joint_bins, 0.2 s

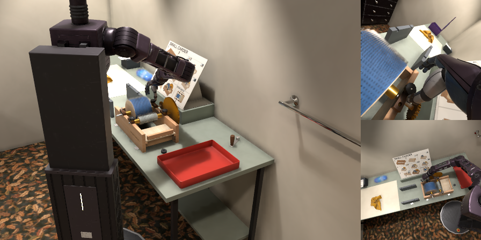R joints 41 47 -66 82 70 -31 -14, 529 -181 150, 7 6 -100, 76 64 9, 66, tips 13 0 104, 20 78 105, 6 78 105, -8 33 55, -18 33 50. Torso joints 865. Base. Camera -1276 -477 963, 88 7 -47, 8 -100 1

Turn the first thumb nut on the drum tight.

126 125 127 122 131 131 123 209 128 128 128 128 128 128 128 128 128 128 128 128 128 128 128 128 128 128 128
